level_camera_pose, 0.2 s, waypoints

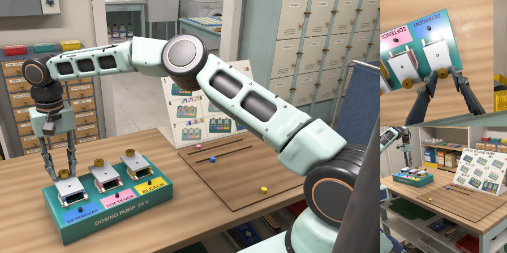R -334 513 707, 0 100 0, -84 0 -54, 38. Base. Camera 635, 1 46 89, 100 -3 0
R417628427500600500416500446038 B500500500

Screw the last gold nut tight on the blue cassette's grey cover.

R417628427500600500415500447038
